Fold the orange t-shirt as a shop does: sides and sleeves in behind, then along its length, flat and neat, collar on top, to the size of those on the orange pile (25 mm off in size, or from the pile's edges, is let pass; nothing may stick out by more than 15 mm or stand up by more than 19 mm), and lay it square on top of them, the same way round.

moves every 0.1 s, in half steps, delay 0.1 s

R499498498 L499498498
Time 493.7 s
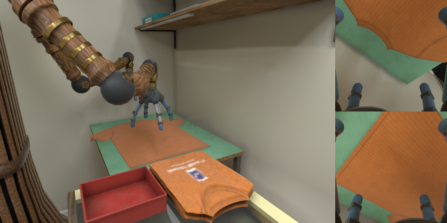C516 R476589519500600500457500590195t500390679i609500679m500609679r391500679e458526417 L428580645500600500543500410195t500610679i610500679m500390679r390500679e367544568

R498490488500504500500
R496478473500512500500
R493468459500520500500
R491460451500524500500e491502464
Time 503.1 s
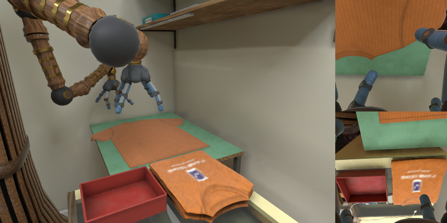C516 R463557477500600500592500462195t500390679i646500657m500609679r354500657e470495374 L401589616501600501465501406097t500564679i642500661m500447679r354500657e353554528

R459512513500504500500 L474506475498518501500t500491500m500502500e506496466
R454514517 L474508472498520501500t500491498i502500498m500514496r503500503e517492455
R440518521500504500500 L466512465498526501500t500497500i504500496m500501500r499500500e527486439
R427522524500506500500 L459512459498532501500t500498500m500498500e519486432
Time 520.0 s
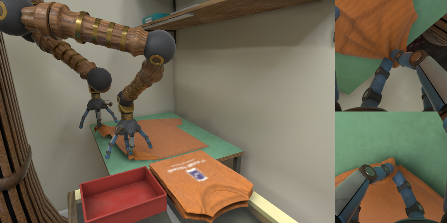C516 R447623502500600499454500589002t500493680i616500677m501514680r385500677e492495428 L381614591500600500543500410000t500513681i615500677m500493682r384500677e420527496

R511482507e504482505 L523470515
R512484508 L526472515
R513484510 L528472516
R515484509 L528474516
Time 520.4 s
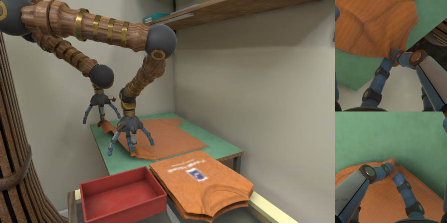C516 R450620504500600499454500589002t500493680i616500677m501514680r385500677e492491429 L387607594500600500543500410000t500513681i615500677m500493682r384500677e422524498

R516486507 L530476517
R515488509 L534478519
R516490510 L534482519
R516490510 L534484519
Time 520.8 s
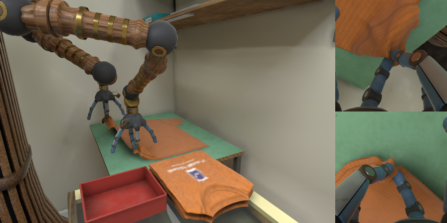C516 R454617506500600499454500589002t500493680i616500677m501514680r385500677e493489429 L394602598500600500543500410000t500513681i615500677m500493682r384500677e425521500

R516490510 L535484520
R519492510 L536486522
R519494510 L538488521
R519494510e501492507 L538492521
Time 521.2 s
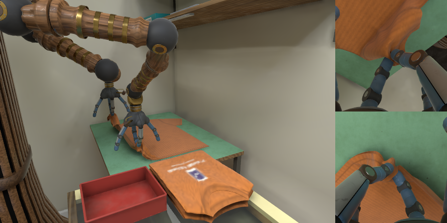C516 R458615508500600499454500589002t500493680i616500677m501514680r385500677e493487429 L402599603499600500543500410000t500513681i615500677m500493682r384500677e427518503

R519496510e500492510 L538494521
R520498512 L539496522
R517498512 L539500522
R519500510 L539502522
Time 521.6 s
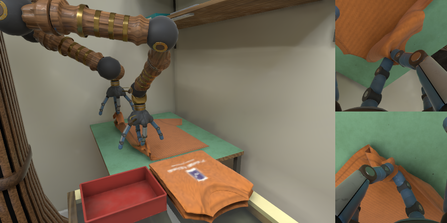C516 R463615510500600499454501589002t500493680i616500677m501514680r385500677e493486430 L411598607500600500543500410000t500513681i615500677m500493682r384500677e429516506

R516500510 L532502517
L516500510
hold
L497498500
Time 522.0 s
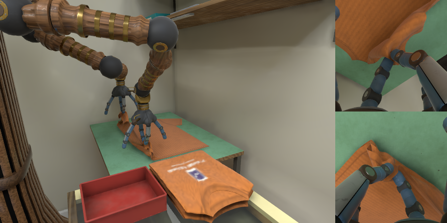C516 R466615512500600499454500589002t500493680i616500677m501514680r385500677e493486431 L417599611499600500543500410000t500513681i615500677m500493682r384500677e430516508

hold
hold
hold
hold
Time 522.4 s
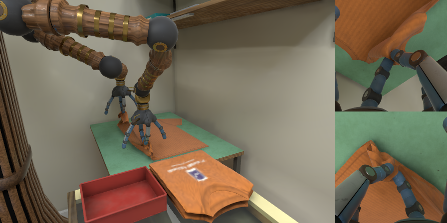C516 R466615512500600499454500589002t500493680i616500677m500515680r385500677e493486431 L417599610500600500543500410000t500513681i615500677m500493682r384500677e430516508

hold
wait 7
Lt500490494i497500501m500512493r502500500
Lt500491494i496500501m500496501r504500501
Li490500504r510500504
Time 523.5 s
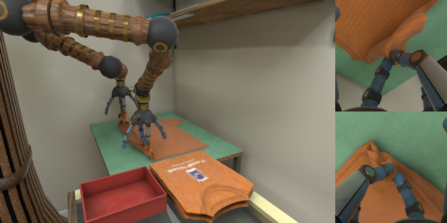C516 R466615512500600499454500589002t500493680i616500677m500515680r385500677e493486431 L417599610500600500543500410001t500512680i613500678m500491682r387500678e430516508

Li490500504m500496501r510500504
Li490500503m500496501r510500503
Li490500503r510500503
Li490500503m500499500r510500503
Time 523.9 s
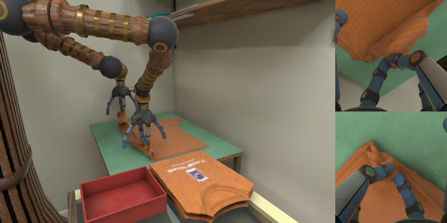C516 R466615512500600499454500589002t500494680i616500677m500515680r385500677e493486431 L417599610500600500543500410000t500504675i601500682m500484684r398500682e430516508

Li490500502m500501499r510500502
Li490500502r510500502
Li490500502m500502499r510500502
Li490500502m500502499r510500502
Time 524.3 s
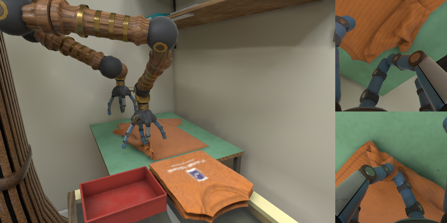C516 R466615512500600499454500589002t500494680i616500677m500515680r385500677e493486431 L417599610500600500543500410000t500504675i589500685m500486683r410500685e430516508

Li490500501r510500501
Li490500501r510500501
Li490500501m500502499r510500501
Rt500499499i501500499m500491495r502500500 Li490500500r510500501
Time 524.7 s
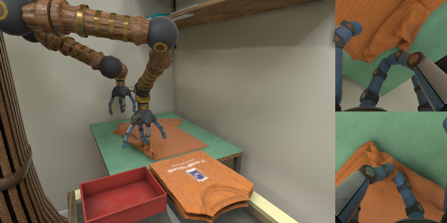C516 R466615512500600499454500589002t500494680i616500677m500515680r385500677e493486431 L417599610500600500543500410000t500504675i577500686m500487682r423500686e430516508

Ri490500504r510500504 Lt500501500i490500500m500502499r510500500
Rt500500498 Li490500500m500502499r510500500
Rt500505496i490500504m500491495r510500503 Li490500500r510500500
Rt500506495i490500503r510500503 Lt500499499i491500499m500501499r509500499
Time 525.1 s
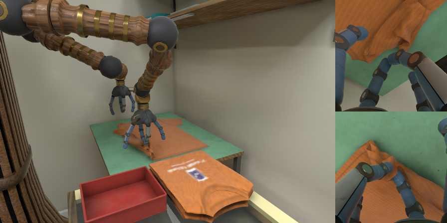C516 R466615512500600499454500589003t500491679i607500681m500513679r394500681e493486431 L417599610500600500543500410000t500505675i565500686m500488682r435500686e430516508

Ri490500503r510500503 Li493500499m500501499r507500499
Ri490500503r510500503 Li495500499m500502499r505500499
Ri490500502r510500502 Lt500499499i496500499m500503498r505500499
Ri490500502r510500502 Li496500499r504500499
